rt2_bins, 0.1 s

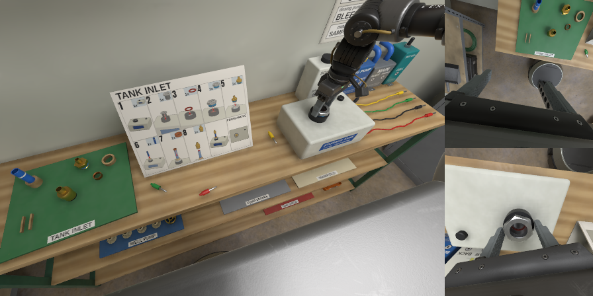R 507 -508 151, 0 0 -100, -36 93 0, 63. L 355 535 380, 0 0 -100, 0 -100 0, 110. Base. Camera 119 -21 642, 55 -17 -82, -30 -95 0

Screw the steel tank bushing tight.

0 128 128 128 128 128 128 154 128 128 128 128 128 128 0 128 128 128
